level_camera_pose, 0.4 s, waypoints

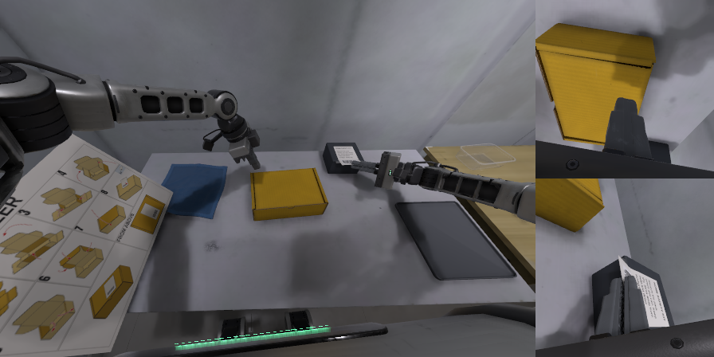R 311 455 441, -78 31 55, 0 -87 49, 2. L -36 402 389, 34 94 0, -1 0 100, 0. Base. Head -5 50. Camera 545, 0 77 64, 100 0 0
R578614360422531555500413549002 L491600347534594500499500600000 B500500500 E500500

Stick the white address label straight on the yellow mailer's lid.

R578609358423532555500413550000 L491601348534594500499500600000 E500499
